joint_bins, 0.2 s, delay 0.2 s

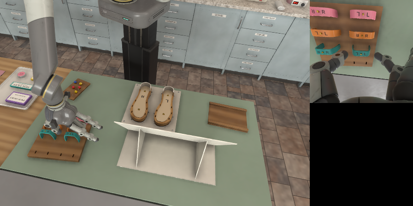R joints 3 66 23 83 -47 45 -92, 658 134 85, 0 0 -100, -44 90 0, 73, tips 0 -49 175, 30 125 157, 0 47 178, -30 124 158. Torso joints 958. Base. Camera 919 665 847, -59 -30 -75, -51 86 6

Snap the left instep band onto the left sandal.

127 133 127 125 128 126 129 124 128 128 128 128 128 128 128 128 128 128 128 128 128 128 128 128
